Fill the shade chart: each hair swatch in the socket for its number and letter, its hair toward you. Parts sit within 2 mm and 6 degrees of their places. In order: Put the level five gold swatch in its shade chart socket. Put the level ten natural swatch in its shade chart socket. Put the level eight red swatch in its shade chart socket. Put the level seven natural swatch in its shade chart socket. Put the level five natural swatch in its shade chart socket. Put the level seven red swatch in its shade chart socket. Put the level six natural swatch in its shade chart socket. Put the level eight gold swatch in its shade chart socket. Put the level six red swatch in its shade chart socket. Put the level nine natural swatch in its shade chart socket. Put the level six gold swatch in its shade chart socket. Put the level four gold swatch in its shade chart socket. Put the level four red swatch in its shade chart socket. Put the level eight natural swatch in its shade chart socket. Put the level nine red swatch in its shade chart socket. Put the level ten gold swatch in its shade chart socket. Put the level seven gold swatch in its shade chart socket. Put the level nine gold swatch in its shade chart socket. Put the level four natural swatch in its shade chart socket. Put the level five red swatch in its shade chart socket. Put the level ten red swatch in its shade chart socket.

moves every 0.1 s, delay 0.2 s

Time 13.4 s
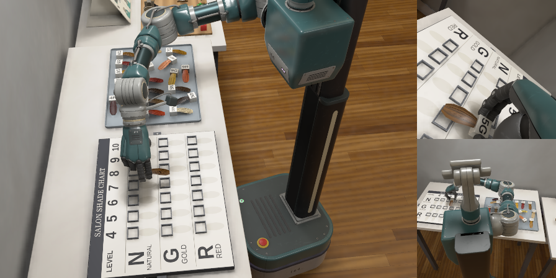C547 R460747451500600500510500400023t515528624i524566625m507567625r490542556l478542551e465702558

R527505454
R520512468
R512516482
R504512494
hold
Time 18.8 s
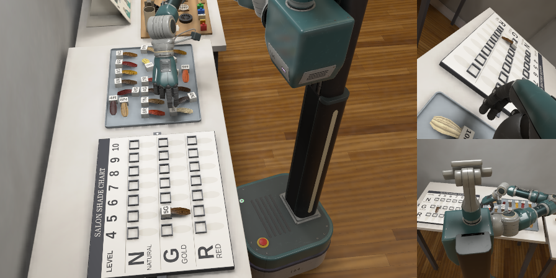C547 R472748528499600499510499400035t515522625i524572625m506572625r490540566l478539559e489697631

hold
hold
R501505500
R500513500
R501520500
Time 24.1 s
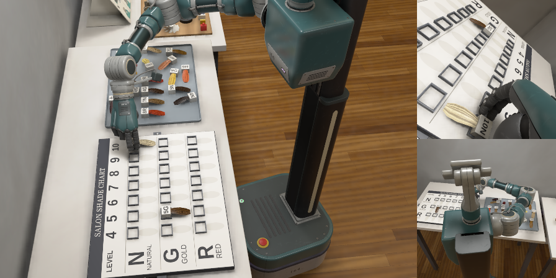C547 R445757491500600499510499401031t514525624i524571625m506570625r490542556l478542550e468706592

R501484502r500499506l501498505
R502478508l500499503e500487510
R504476519l500500502
R506481534500501500500r500500502l500500502
R507489546r500500502l501499502
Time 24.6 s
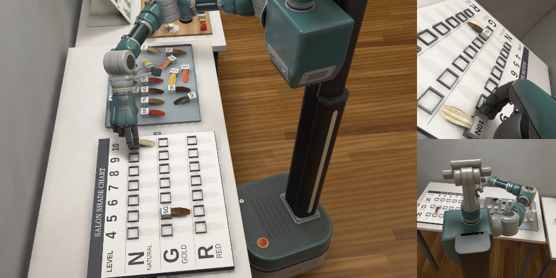C547 R445752492500600499510499401035t515522624i524572625m506572625r490541562l479539556e468703593

R507495551500501500500l501500502
R507498550500501500500r500500502l501500502
R507502548
R506504540500501500500l500500501
R505509527
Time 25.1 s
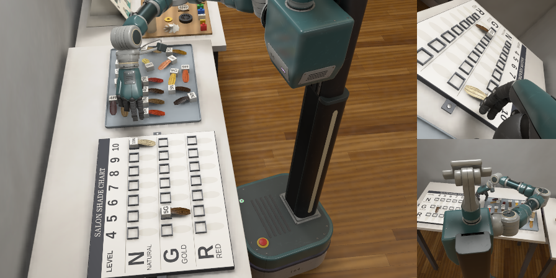C547 R448746514499600499508499400035t515522624i524572625m506572625r490541565l479539559e476699613

R503511514e508497511
Re503499504
R501502500
hold
hold
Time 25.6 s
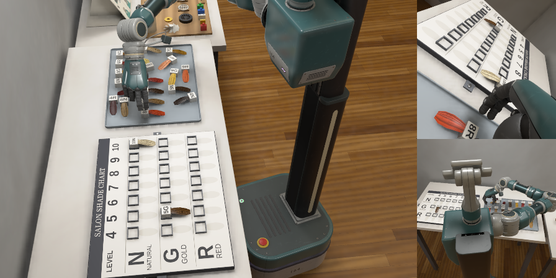C547 R449750527499600499507499400035t515522624i524572625m506572625r490541566l479539559e483698624

R502508500
R502516500
R502522500
R501520499t500503500i500498500m500497500
R501515499t500505500i500495500m500495500
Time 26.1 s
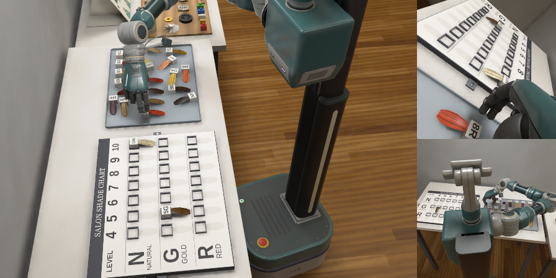C547 R449753527500600499507499400035t515522624i524572625m506572625r490541566l479539559e483700623

R501508499m500495500
R502503500t500504500i500495500m500495500
Rt500501500i500495500m500495500
R501500500t500501500i500499500m500499500
Rt500507498i499498499m500498498r500500498l500501499
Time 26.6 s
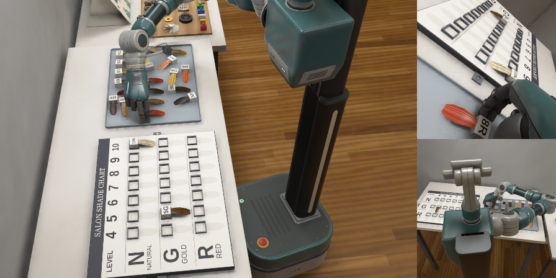C547 R449760527499600499507499400026t515526624i524567625m506567625r490541566l479539559e484703623

R501499500t501514496i499496498m500496497r500500497l500500497
R501493500t501515496i499494498m500494497l501500497
R502485498r499500497l501500497
R504475494t501512497r499500497l501501497
R509470488
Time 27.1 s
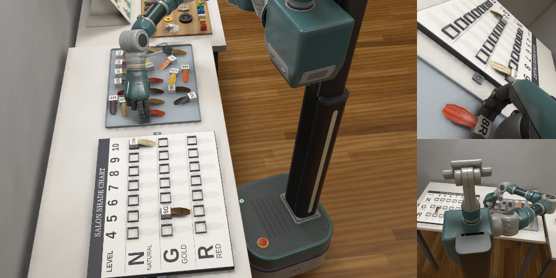C547 R449759527500600499507499400024t515528624i523567625m506567625r491540564l479539557e484702623

R518473475r500500497l500500498e490490490
R527481463l500500498
R532490456
R534495454r500501497l500501498
R534499455
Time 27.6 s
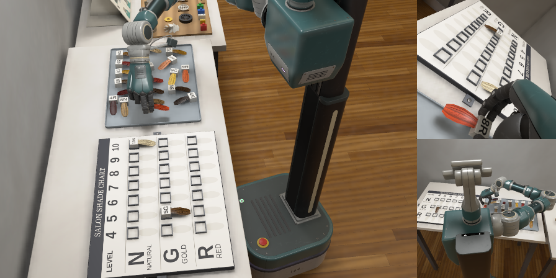C547 R456747518499600499507499400024t515528624i523566625m507567625r490540560l479540554e480698619

R534499455500499500500
R534500455e483502459
R534500454r500501499l500501499
R534500454
R533500455
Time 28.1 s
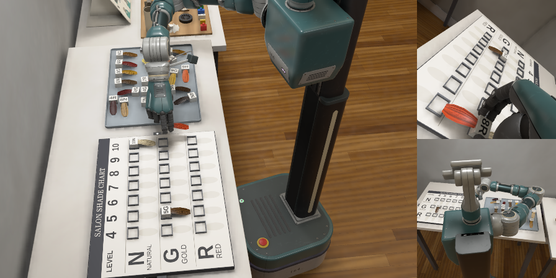C547 R472746495500600500508500400024t515528624i523566625m507567625r490541557l478541552e470701601

R532502457
R530506461
R522512473500499500500
R512515485
R505511495
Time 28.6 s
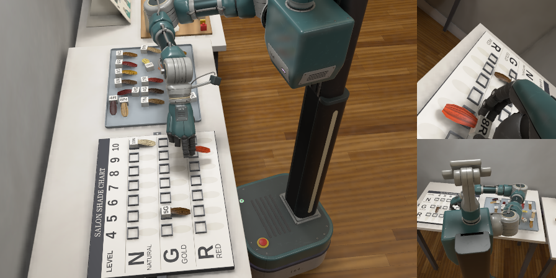C547 R488747473500600500508500400024t515528624i523566625m507567625r490542556l478542551e465704577

hold
R501500499
Re499497501
hold
hold
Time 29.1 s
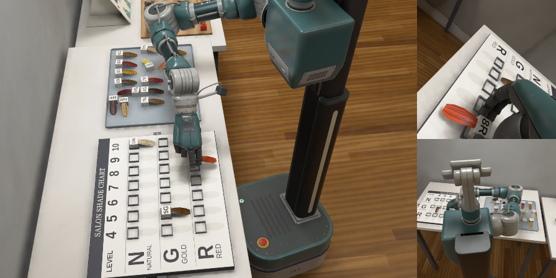C547 R491752469500600500509499400024t515528624i523566625m507567625r490542556l478542551e466707573

R501504500
R502507500500501500500
R502509500
R502508500
R501508500
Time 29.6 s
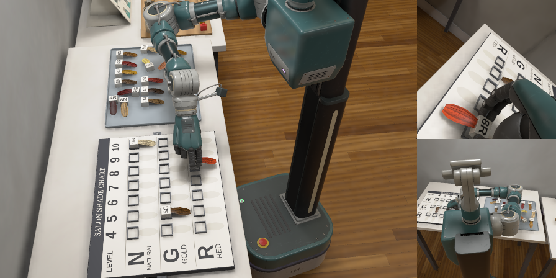C547 R491753469500600500509500400024t515528624i523566625m507567625r490542556l478542551e466707573

R501507499t501509498i500495499m499495499r500501499
R501505499t500503500i500498500m500498500r500501500
Rt500499500i500501500m500501500r500499500
R502501500t500499500i500502500m500502500r500499500
Rt500499500i500503500m500502500
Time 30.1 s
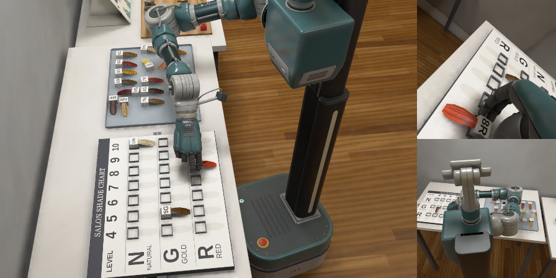C547 R491757469500600499508499400024t515527624i524566625m506567625r490543556l478542551e466709573

Rt500498500i500503500m500503500
hold
Rt500497500r500500502l500499501
R501497499i500501500m500501500r500501504l500499503
R501491499t500498500i500501500m500501500r500499505l501498506
